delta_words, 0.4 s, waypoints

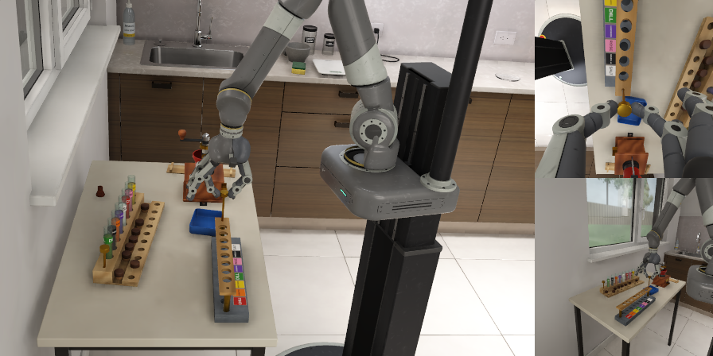R -42 869 1605, -4 100 2, -99 -3 -10, 18, tips 0 -21 176, 30 94 176, 0 20 178, -30 95 176. Base. Camera 1059, 4 45 89, 100 -9 0

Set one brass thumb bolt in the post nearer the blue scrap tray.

R right 1 down 7 near 1 close 15t500514495i500500500m500479492r500500500 B500500500
